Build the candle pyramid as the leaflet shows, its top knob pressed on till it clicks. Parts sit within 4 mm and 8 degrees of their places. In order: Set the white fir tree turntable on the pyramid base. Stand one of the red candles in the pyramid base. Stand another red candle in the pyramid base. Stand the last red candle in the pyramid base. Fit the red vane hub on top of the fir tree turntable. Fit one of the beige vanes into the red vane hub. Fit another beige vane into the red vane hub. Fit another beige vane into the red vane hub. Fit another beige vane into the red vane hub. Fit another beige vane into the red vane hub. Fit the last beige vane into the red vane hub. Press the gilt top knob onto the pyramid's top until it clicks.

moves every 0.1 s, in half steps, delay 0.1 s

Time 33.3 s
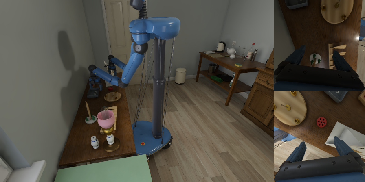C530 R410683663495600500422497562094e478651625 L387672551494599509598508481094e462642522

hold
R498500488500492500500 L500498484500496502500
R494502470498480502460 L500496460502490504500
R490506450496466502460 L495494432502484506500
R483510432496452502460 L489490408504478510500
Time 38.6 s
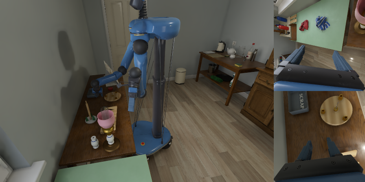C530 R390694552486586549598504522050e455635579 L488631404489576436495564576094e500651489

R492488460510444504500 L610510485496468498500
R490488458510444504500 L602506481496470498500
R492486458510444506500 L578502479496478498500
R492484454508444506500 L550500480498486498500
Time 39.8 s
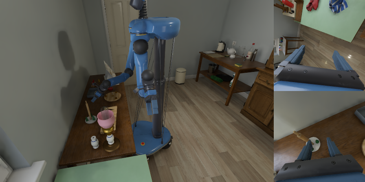C530 R385684519432573504505500600050e470643582 L516633398508573433477567570094e505651490

R492488442500462506500
R490496456500474504500
R494500478498486502500
R498500494
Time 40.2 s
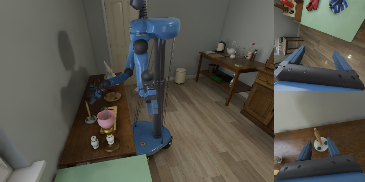C530 R383682507430570486480500598050e470642581 L516633398508573433477567570094e505651490

hold
hold
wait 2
L498500500
hold
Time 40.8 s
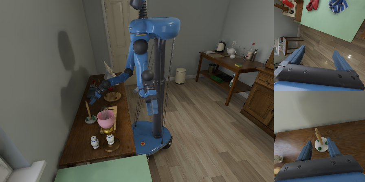C530 R383682507431570485479500598050e470643581 L516633398508573433477567570094e505651490

hold
hold
R492510496500500500482
R480520492
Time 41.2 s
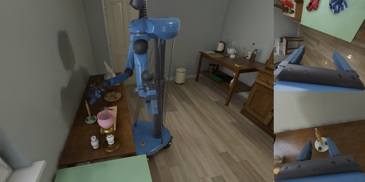C530 R383682507431570485479500598050e470643581 L515633398508573433477567570094e505651490

R470528490
R466534490502498498500
R470532494
R474526494
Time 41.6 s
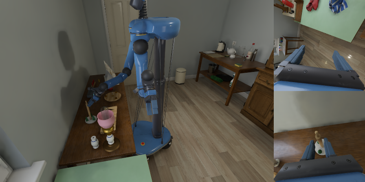C530 R377689505431571485478500598032e466639578 L515633398508573433477567570094e505651490

R480520496
R486514498
hold
hold
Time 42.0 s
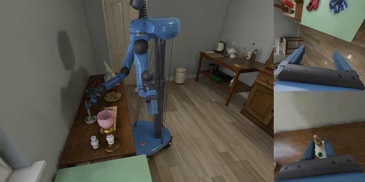C530 R373693504431571485478500598032e462636575 L515633398508573433477567570094e505651490

hold
R500500500500500500468
hold
hold
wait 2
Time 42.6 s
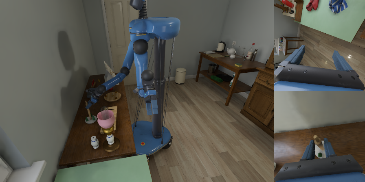C530 R373693504431571485478500598027e462636575 L515633398508573433477567570094e505651490

hold
hold
hold
R500490502
R500470504
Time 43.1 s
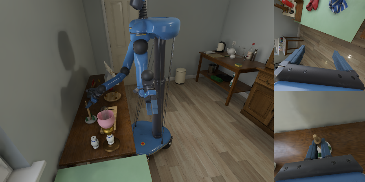C530 R373693504431571485478500598017e462636575 L515633398508573433477567570094e505651490

R502454518
R504448544500502500500
R505450568500504500500
R505456584500504500500
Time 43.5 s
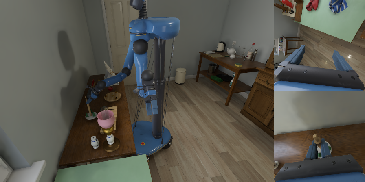C530 R373683511432572486479500598017e464640579 L515633398508574433477567570094e505651490

R509464594502504500500
R513468598502502498500
R519470598502502498500
R527474596502502498500
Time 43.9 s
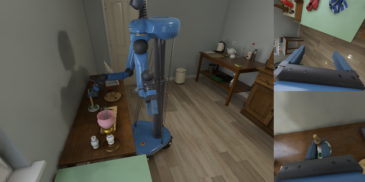C530 R376675531433573487481499598017e471646592 L515633398508573433477567570094e505651490

R533478594502502498500
R541482594
R547486592502502500500
R553488588502504500500
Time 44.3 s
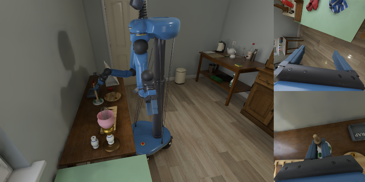C530 R384671552433574489482499598017e481651605 L515633398508573433477567570094e505651490

R559490584500506500500
R561492582498508502500
R563492582498508502500
R565492581500510502500
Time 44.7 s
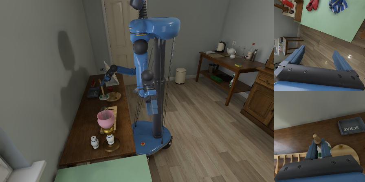C530 R397669570432573491486499599017e496652617 L515633398508573433477567570094e505651490

R567494579500512504500
R565496579500514504500
R563496578500514502500
R561498574500516502500
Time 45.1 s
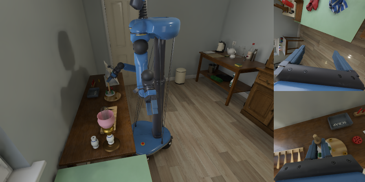C530 R411667588430572497495500600017e515649629 L515633398508573433477567570094e505651490

R550504560500514502500
R534508542500510500500
R518508526500508500500
R506504510
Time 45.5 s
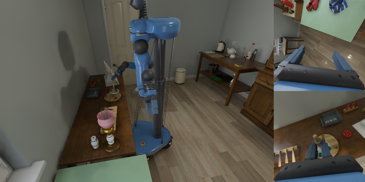C530 R421668599430571503504500600017e530643636 L516633399507573433477567570094e505651490

hold
hold
hold
R496500504
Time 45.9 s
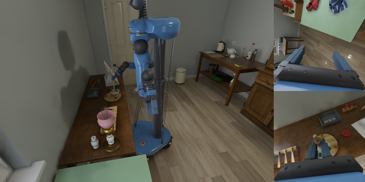C530 R421669600430571504505500600017e531642637 L515633398508573433477567570094e505651490

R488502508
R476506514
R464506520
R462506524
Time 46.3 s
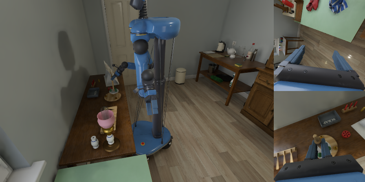C530 R417670602430571503505500600017e531643633 L516633398507573433477567570094e505651490

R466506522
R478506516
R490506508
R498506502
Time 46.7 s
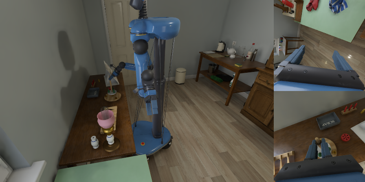C530 R411671606430571504505500600017e528645625 L515633398508573433477567570094e505651490

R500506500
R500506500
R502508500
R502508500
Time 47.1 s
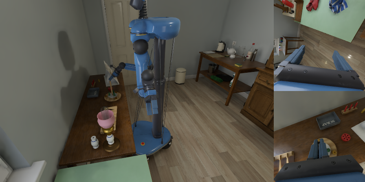C530 R411673606429571504505500600007e528645625 L516633398508573433477567570094e505651490

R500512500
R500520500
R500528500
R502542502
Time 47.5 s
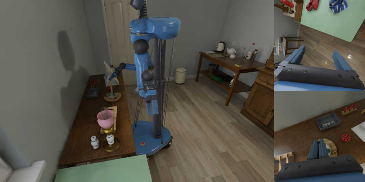C530 R411673606428569504505500600008e529645625 L516633398507574433476567570094e505651490

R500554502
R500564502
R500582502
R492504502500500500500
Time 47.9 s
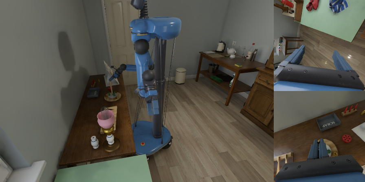C530 R411674606425566504505500600008e530644626 L517633398507574433476567571094e505650490

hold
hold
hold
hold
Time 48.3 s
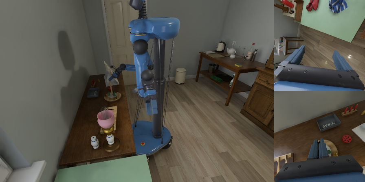C530 R410674606426567504505500600008e530644626 L515633399508573433477567570094e505651489

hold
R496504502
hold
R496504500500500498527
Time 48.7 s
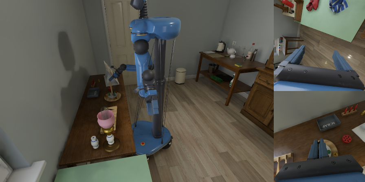C530 R411674606425566504505500600007e530644626 L516633398507574433476567570094e505651489

hold
hold
hold
hold
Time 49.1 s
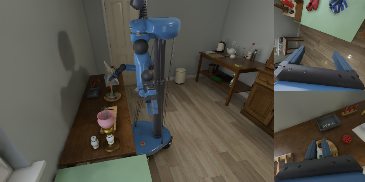C530 R410675606426567504505500600027e530644626 L516633398507573433477567570094e505651490

hold
R504496500
R516484500
R530472500
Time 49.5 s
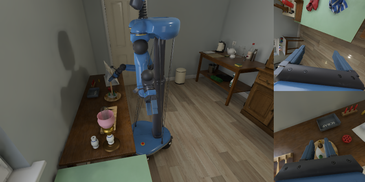C530 R411674606426567504505500600034e530644626 L515633398508573433477567570094e505651489

R540464500
R536462508500504500500
R506466538500516498500
R473474566500528496500
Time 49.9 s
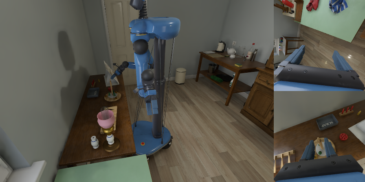C530 R418667608426567506507500600034e536641630 L516633398507573433477567570094e505651490

R447484580500532496500
R435492581500532494500
R427500577498528494500
R423504571498524494500
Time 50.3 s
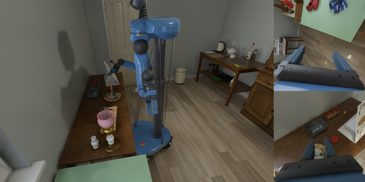C530 R406663625432570522530500595034e525647619 L515633398507574433477567570094e505651490

R419510565498520492500
R416514561498518492500
R414516555498516494500
R414518551498514494500
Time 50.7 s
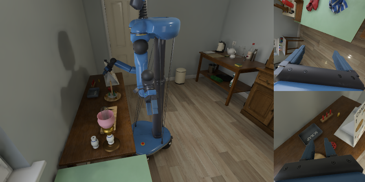C530 R388666639440574530544500590034e500652615 L515633398507573433477567570094e505651490

R414520549498512494500
R412520549498512496500
R414520551498512496500
R414518553496510496500
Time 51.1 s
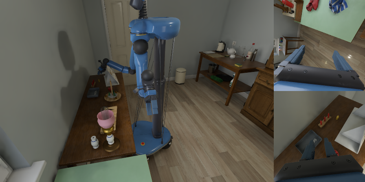C530 R369670650446577534552499585034e478651618 L515633398507573433477567570094e505651490

R416516555496510496500
R416514557498510496500
R418512559498510496500
R422508559498510498500
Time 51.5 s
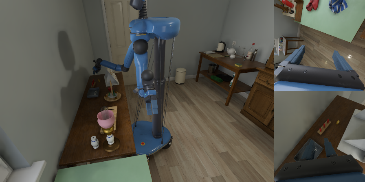C530 R351674663451580536559499581034e458645623 L515633398507573433477567570094e505651490

R430506555498508498500
R442506546498506498500
R458504532498504500500
R474502518
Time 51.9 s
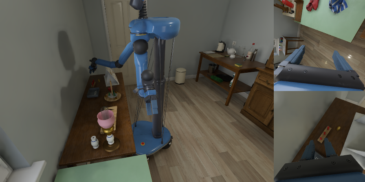C530 R337675674455581537564499577034e441634630 L515633398508573433477567570094e505651490

R488500508500502500500
hold
hold
hold
